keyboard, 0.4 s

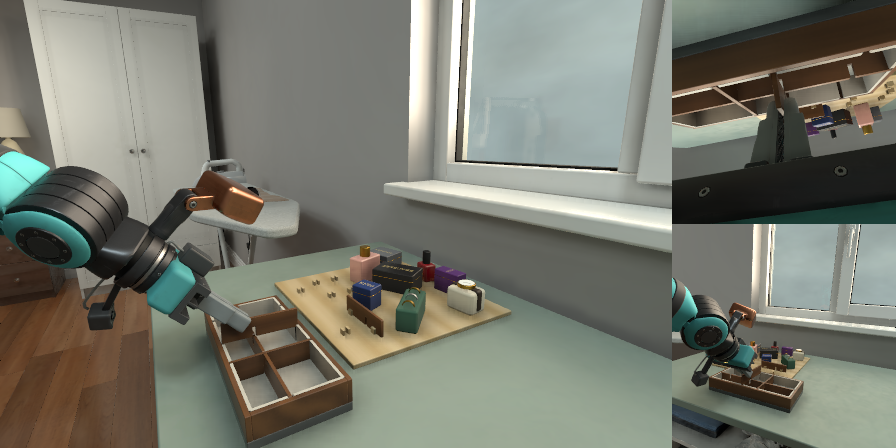R -136 229 443, 63 70 33, -46 0 89, 3. Camera 297, -1 23 97, 100 3 0

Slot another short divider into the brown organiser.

> a1 f11 l1 x3
